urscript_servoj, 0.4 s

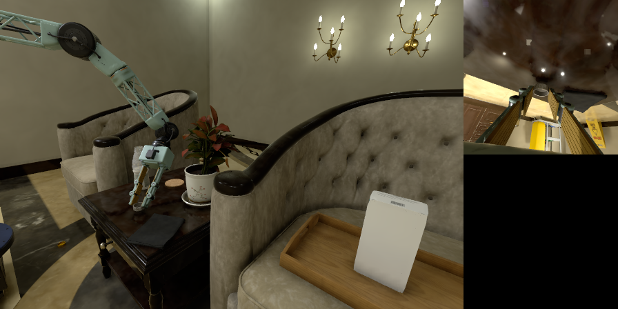R joints 9 92 54 -42 67 -32, 818 -328 511, -44 -55 -71, 78 -62 0, 43. Torso joints 160. Base. Camera 817 -1182 940, 41 87 -28, 90 -43 2
servoj([0.1503, 1.6129, 0.9380, -0.7282, 1.1661, -0.5510])
rq_move(192)
set_torso([0.160])
set_base([0.000, 0.000, 0.0000])

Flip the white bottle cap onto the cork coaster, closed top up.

servoj([0.1502, 1.6119, 0.9355, -0.7258, 1.1725, -0.5537])
rq_move(201)
set_base([0.000, 0.000, -0.0001])
